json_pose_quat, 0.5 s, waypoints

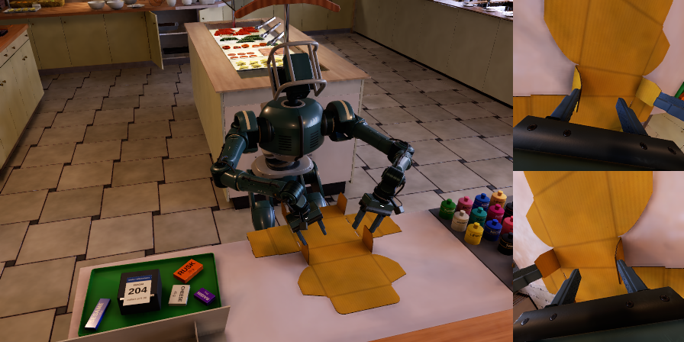R 568 -94 860, 1 39 -92, 0 -92 -39, 66. L 566 95 860, 1 -40 -92, 1 -92 40, 66. Base. Camera 1646 -544 1790, -84 20 -50, 24 97 -2
{"right": {"position": [0.568, -0.094, 0.860], "rotation": [0.199, -0.980, 0.001, -0.006], "gripper": 0.066}, "left": {"position": [0.566, 0.095, 0.860], "rotation": [0.206, 0.979, 0.007, 0.004], "gripper": 0.066}, "base": [0.000, 0.000, 0.000]}

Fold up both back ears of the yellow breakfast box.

{"right": {"position": [0.568, -0.066, 0.829], "rotation": [0.204, -0.979, 0.002, -0.001], "gripper": 0.050}, "left": {"position": [0.568, 0.067, 0.831], "rotation": [0.209, 0.978, 0.007, 0.000], "gripper": 0.050}}
